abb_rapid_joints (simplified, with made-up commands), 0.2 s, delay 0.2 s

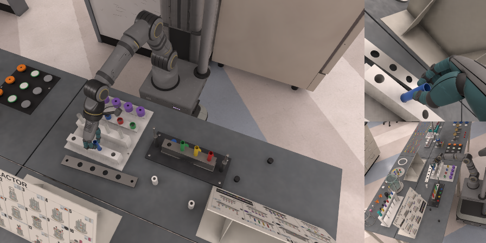R joints 5 13 -3 92 6 39 -8, 561 -50 112, 0 0 -100, 100 -6 0, 9, tips 14 31 104, 19 52 104, 4 52 103. Torso joints 377. Base. Camera 830 388 990, -47 -17 -86, -38 93 2
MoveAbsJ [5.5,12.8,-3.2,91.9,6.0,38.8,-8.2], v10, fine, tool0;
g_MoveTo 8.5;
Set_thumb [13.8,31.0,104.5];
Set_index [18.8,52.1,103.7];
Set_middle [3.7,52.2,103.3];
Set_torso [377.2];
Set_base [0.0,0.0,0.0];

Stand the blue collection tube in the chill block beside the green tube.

MoveAbsJ [5.3,12.1,-3.5,85.2,5.3,46.2,-7.3], v150, fine, tool0;
g_MoveTo 0.0;
Set_thumb [13.9,38.6,102.5];
Set_index [18.4,48.9,102.8];
Set_middle [3.9,48.6,101.8];
